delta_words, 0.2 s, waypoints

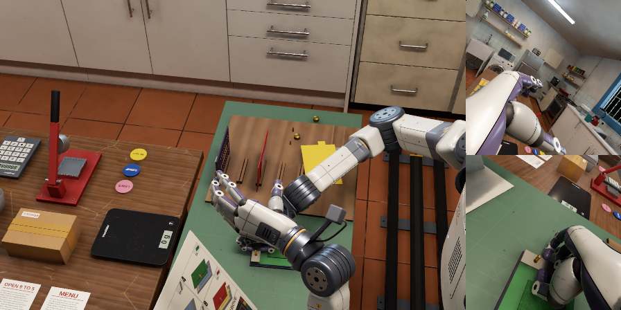R 14 1294 934, -4 98 -20, -99 -1 15, 8, tips 18 32 105, 18 64 108, 6 45 63, -10 43 56, -22 42 51. L -2 817 748, -19 11 98, 93 34 14, 96, tips 15 12 123, 21 -106 124, 4 -106 125, -13 -107 122, -28 -104 102. Base. Camera 1304, -3 71 71, 100 4 0

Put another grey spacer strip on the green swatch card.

R right 0 open 1t500498500i500502500m500500501r500500500l500500500 L right 0 B500500500
